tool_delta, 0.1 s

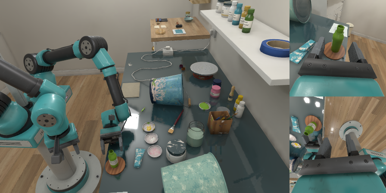R -304 532 408, 0 100 0, -90 0 -43, 43. L -187 663 516, 19 6 -98, -98 -1 -19, 68. Camera 1490, -4 60 80, 100 6 0

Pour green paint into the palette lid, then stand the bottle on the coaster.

L526501467500500500500
